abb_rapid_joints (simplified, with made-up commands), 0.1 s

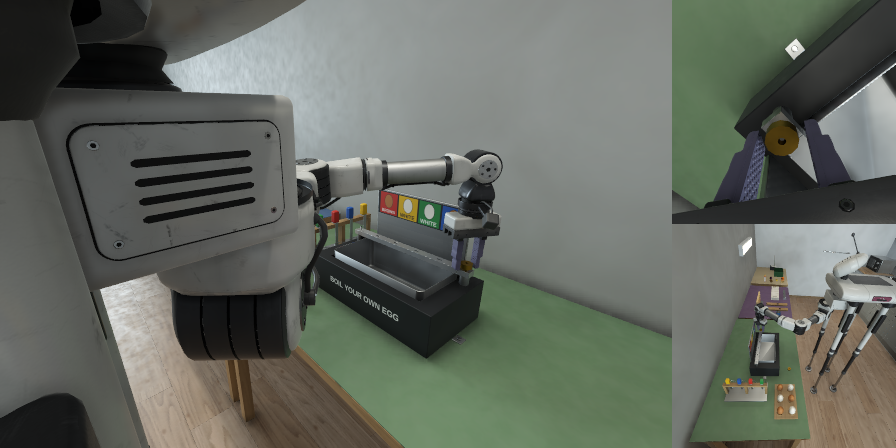R joints -50 95 86 90 85 94 79, 791 49 944, -1 1 -100, -87 49 1, 37. Torso joints 629. Base. Camera 137 -251 1275, 61 72 -33, 76 -65 -1
MoveAbsJ [-50.4,94.9,86.5,90.4,85.1,93.9,79.0], v10, fine, tool0;
g_MoveTo 37.5;
Set_torso [629.0];
Set_base [0.0,0.0,0.0];

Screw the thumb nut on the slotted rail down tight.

MoveAbsJ [-50.6,94.7,86.1,90.9,85.4,93.8,55.5], v20, fine, tool0;
g_MoveTo 22.5;
Set_base [-0.2,0.1,0.0];
